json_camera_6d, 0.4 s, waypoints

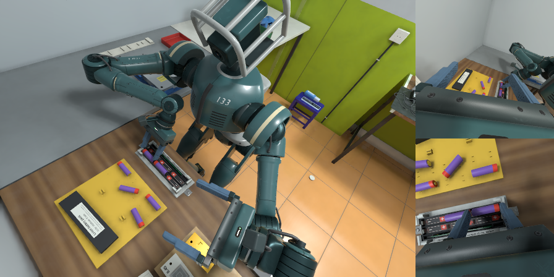R -217 46 775, -48 77 42, -71 -62 33, 63. L -41 139 407, -88 -36 30, 47 -66 58, 110. Base. Camera 715, 16 -60 -78
{"right": {"position": [-0.217, 0.046, 0.775], "rotation": [-0.512, 0.138, -0.848, -0.712, -0.621, 0.329], "gripper": 0.063}, "left": {"position": [-0.041, 0.139, 0.407], "rotation": [0.008, -0.655, -0.756, 0.470, -0.664, 0.581], "gripper": 0.110}, "base": [0.000, 0.000, 0.000]}

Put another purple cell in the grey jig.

{"right": {"position": [-0.217, 0.045, 0.775], "rotation": [-0.514, 0.137, -0.847, -0.711, -0.621, 0.330], "gripper": 0.046}, "left": {"position": [-0.041, 0.139, 0.407], "rotation": [0.008, -0.655, -0.756, 0.470, -0.664, 0.581], "gripper": 0.110}, "base": [0.000, 0.000, 0.000]}
